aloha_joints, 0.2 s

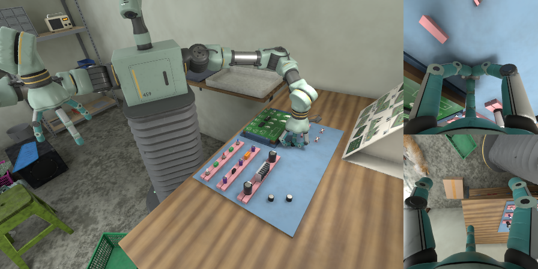R joints 111 58 -75 122 -119 144 103, 354 -281 318, 0 0 -100, 0 100 0, 142, tips 0 -82 147, 71 41 147, -71 41 147. L joints 46 80 -59 99 -127 94 12, 384 518 9, 0 0 -100, 93 38 0, 10, tips 0 10 132, 7 -2 132, -18 -11 132. Torso joints 335. Base. Camera 955 -1 624, -79 16 -59, 28 95 -12
[0.795, 1.397, -1.029, 1.724, -2.217, 1.634, 0.205, 0.07, 0.000, 0.010, 0.132, 0.007, -0.002, 0.132, -0.018, -0.011, 0.132, 1.937, 1.020, -1.312, 2.124, -2.071, 2.508, 1.802, 1.00, 0.000, -0.082, 0.147, 0.071, 0.041, 0.147, -0.071, 0.041, 0.147, 0.335, 0.000, 0.000, 0.000]

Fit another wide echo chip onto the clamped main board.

[0.803, 1.402, -1.027, 1.728, -2.217, 1.647, 0.199, 0.00, 0.000, 0.004, 0.128, -0.001, 0.001, 0.126, -0.008, -0.005, 0.127, 1.938, 1.020, -1.312, 2.125, -2.071, 2.508, 1.803, 1.00, 0.000, -0.082, 0.147, 0.071, 0.041, 0.147, -0.071, 0.041, 0.147, 0.335, 0.000, 0.000, 0.000]
